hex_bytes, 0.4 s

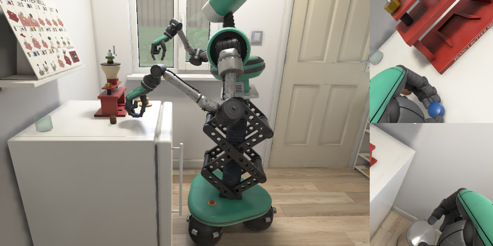R -157 148 1518, 0 99 -15, -100 -1 -4, 17, tips 15 24 124, 15 70 125, 7 43 74, -10 41 66, -21 39 60. L -203 340 1024, 0 100 0, 99 0 -14, 15, tips 15 -30 124, 24 -61 125, 6 -60 125, -10 -40 59, -21 -39 54. Base. Camera 1219, 1 35 94, 100 -2 0

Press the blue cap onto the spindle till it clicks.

800800800800800800D2F8008008008008008008008008008008008008008008007DA7CC7777F880C81CFF080F7E47F77FE80C7F680380F7F67F57EC7E97FE7F37EF800800800
